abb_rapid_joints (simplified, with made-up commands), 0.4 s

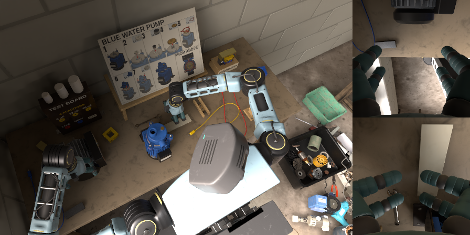R joints 86 31 -106 94 83 -71 -115, 479 -104 838, 4 1 -100, -100 0 -4, 22, tips 19 -19 109, 19 19 109, -19 19 109, -19 -19 109. L joints 131 95 -116 128 96 -103 124, 342 369 1023, 0 0 -100, -1 -100 0, 86, tips 19 51 131, 19 -51 131, -19 -51 131, -19 51 132. Torso joints 692. Base. Camera -33 219 2009, 38 -25 -89, -48 -87 4
T_ROB_R: MoveAbsJ [86.2,31.0,-106.4,94.3,83.0,-70.5,-115.0], v10, fine, tool0;
T_ROB_R: g_MoveTo 21.6;
T_ROB_R: Set_thumb [18.6,-18.9,108.7];
T_ROB_R: Set_index [18.6,18.9,108.8];
T_ROB_R: Set_middle [-18.6,19.1,109.3];
T_ROB_R: Set_ring [-18.6,-18.7,108.5];
T_ROB_L: MoveAbsJ [130.7,95.3,-116.1,128.0,96.2,-103.2,123.8], v10, fine, tool0;
T_ROB_L: g_MoveTo 86.0;
T_ROB_L: Set_thumb [18.6,51.3,131.1];
T_ROB_L: Set_index [18.6,-50.8,131.4];
T_ROB_L: Set_middle [-18.6,-51.1,130.8];
T_ROB_L: Set_ring [-18.6,50.6,131.5];
Set_torso [691.5];
Set_base [0.0,0.0,0.0];

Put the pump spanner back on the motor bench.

T_ROB_R: MoveAbsJ [96.5,39.5,-101.2,107.0,92.5,-81.6,-117.7], v300, fine, tool0;
T_ROB_R: g_MoveTo 21.9;
T_ROB_R: Set_thumb [18.6,-19.5,108.6];
T_ROB_R: Set_index [18.6,18.9,109.4];
T_ROB_R: Set_middle [-18.6,19.2,109.5];
T_ROB_R: Set_ring [-18.6,-19.4,108.6];
T_ROB_L: MoveAbsJ [132.1,95.4,-117.7,128.0,95.9,-103.1,123.8], v20, fine, tool0;
T_ROB_L: g_MoveTo 86.6;
T_ROB_L: Set_thumb [19.3,50.7,130.9];
T_ROB_L: Set_index [18.6,-51.0,131.4];
T_ROB_L: Set_middle [-18.6,-52.1,130.6];
T_ROB_L: Set_ring [-18.6,51.7,131.3];
Set_torso [692.9];
